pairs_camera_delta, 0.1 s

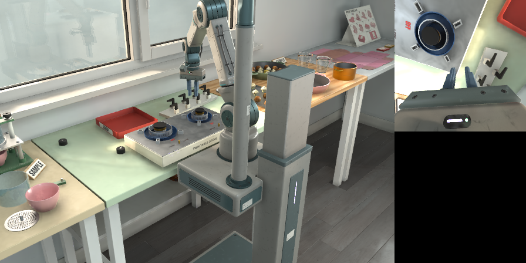R -19 -180 1844, 2 90 43, -93 -14 35, 22. Base. Camera 795, -1 -90 -44

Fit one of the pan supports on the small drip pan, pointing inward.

position x=-13 y=-15 z=+49 rotation rx=+0.5 ry=+6.6 rz=+3.6 | base forward=+0 left=+0 turn_left=+0.0
